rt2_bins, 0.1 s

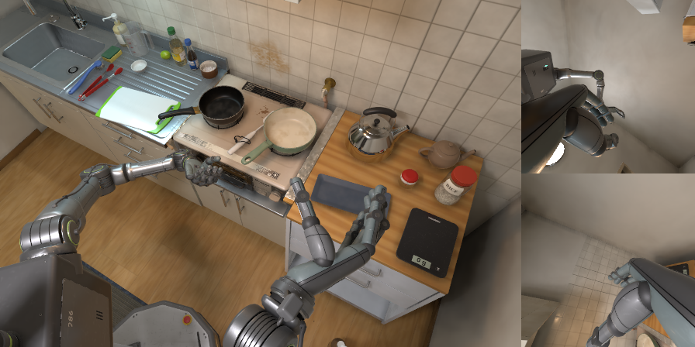R 717 33 871, 31 94 14, 93 -27 -26, 114, tips 18 -13 147, 25 124 148, 5 125 149, -15 125 145, -33 123 122. L 528 475 386, 64 -21 74, 20 98 10, 23, tips 18 -35 148, 25 -76 149, 5 -77 149, -15 -77 145, -33 -79 130. Camera 558 -177 1331, 9 52 -85, 96 -27 -6

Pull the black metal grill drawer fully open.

0 128 128 128 128 128 128 0 128 128 128 128 128 128 128 128 128 128 128 128 128 128 128 125 130 117 114 132 130 204 128 128 128 128 128 128 128 128 128 128 128 128 128 128 128
